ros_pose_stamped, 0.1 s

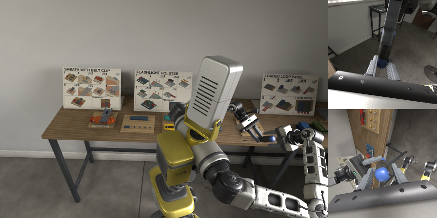R 435 -34 209, -11 69 -71, 11 -70 -70, 52. L 428 9 174, 31 -81 -49, -95 -28 -13, 26. Base. Camera -327 -522 916, 29 74 -60, 94 -34 4
right_pose: {position: {x: 0.4351, y: -0.0336, z: 0.2087}, orientation: {x: -0.922, y: -0.075, z: 0.031, w: 0.379}}
right_gripper: {position: 0.0519}
left_pose: {position: {x: 0.4283, y: 0.0089, z: 0.1738}, orientation: {x: 0.673, y: -0.542, z: 0.434, w: 0.256}}
left_gripper: {position: 0.0256}
base: {forward: 0.0000, left: 0.0000, turn_left: 0.000}

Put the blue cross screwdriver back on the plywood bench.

right_pose: {position: {x: 0.4426, y: -0.0593, z: 0.2349}, orientation: {x: -0.926, y: -0.072, z: 0.027, w: 0.370}}
left_pose: {position: {x: 0.4295, y: 0.0118, z: 0.1739}, orientation: {x: 0.677, y: -0.539, z: 0.431, w: 0.254}}
left_gripper: {position: 0.0166}
base: {forward: -0.0001, left: 0.0000, turn_left: 0.000}
